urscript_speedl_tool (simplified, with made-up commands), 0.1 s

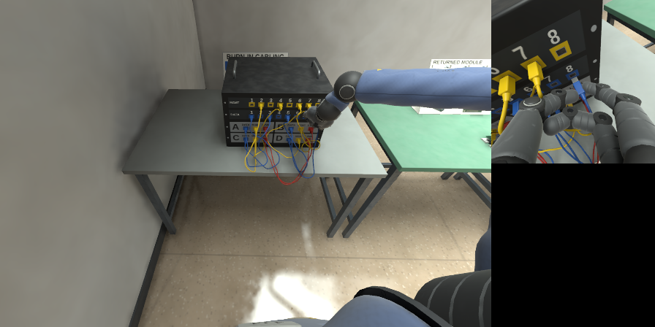R 310 566 804, 12 68 72, 86 29 -42, 0, tips 0 -1 170, 15 24 177, -15 -24 120. Base. Head -14 46. Camera 1571, 0 72 69, 100 0 0

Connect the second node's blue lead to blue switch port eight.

speedl(in_tool([0.006, -0.001, 0.014, 0.00, 0.00, 0.00]), a=5)
rq_move(255)
set_thumb([0.000, 0.000, 0.000])
set_index([0.000, 0.000, 0.000])
set_middle([0.000, 0.000, 0.000])
set_base([0.000, 0.000, 0.00])
set_head([0.00, 0.00])
